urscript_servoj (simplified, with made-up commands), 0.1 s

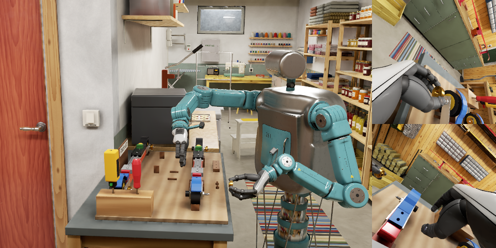R joints 104 12 -104 65 116 -32 -13, 618 58 1036, 6 24 -97, 54 81 24, 21, tips 15 21 125, 15 72 125, 6 44 74. L joints 1 28 -17 137 -11 -63 161, 493 220 984, 88 -48 0, -37 -67 64, 20, tips 17 -28 124, 24 -64 125, 6 -62 125. Torso joints 303. Base. Camera 1228 1351 1495, -42 -88 -21, -90 43 1
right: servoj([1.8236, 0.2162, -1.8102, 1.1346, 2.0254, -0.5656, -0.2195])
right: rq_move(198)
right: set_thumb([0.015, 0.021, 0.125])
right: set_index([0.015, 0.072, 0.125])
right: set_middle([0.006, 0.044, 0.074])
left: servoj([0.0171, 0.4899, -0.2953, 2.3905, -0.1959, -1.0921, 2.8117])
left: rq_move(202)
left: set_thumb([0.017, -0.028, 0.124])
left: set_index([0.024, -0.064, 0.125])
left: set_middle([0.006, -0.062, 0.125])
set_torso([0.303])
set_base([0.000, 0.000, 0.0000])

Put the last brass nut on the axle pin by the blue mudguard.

right: servoj([1.7250, 0.1023, -1.7396, 0.9716, 2.0154, -0.5397, -0.3539])
right: rq_move(199)
left: servoj([0.0170, 0.4906, -0.2950, 2.3912, -0.1948, -1.0917, 2.8116])
left: rq_move(241)
left: set_thumb([0.018, -0.042, 0.121])
left: set_index([0.023, -0.057, 0.123])
left: set_middle([0.006, -0.057, 0.123])
set_base([0.000, 0.000, -0.0002])
